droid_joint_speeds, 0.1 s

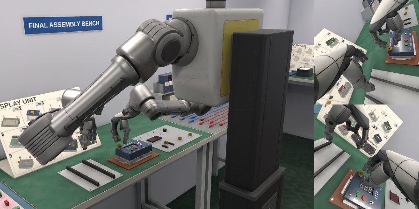R joints 32 14 -77 114 -4 -101 84, 450 60 894, 0 0 -100, 100 3 0, 24, tips 15 30 134, 26 71 136, 7 71 135, -11 44 70. L joints 20 52 -47 125 41 -57 13, 506 180 909, 0 0 -100, -64 77 0, 84, tips 11 -1 133, 26 -101 135, 7 -101 135, -11 -43 71. Torso joints 845. Base. Camera -497 898 1418, 64 -72 -28, -75 -66 0

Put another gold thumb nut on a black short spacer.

[-0.08, 0.81, -0.06, 0.67, 0.11, 0.44, -0.32, 0.76, 0.000, 0.000, 0.000, 0.000, 0.000, 0.000, 0.000, 0.000, 0.000, 0.000, 0.000, 0.000, 0.00, 0.00, 0.00, 0.00, 0.00, 0.00, 0.00, 0.19, 0.000, 0.000, 0.000, 0.000, 0.000, 0.000, 0.000, 0.000, 0.000, 0.000, 0.000, 0.000, 0.001, 0.000, 0.000, 0.00]
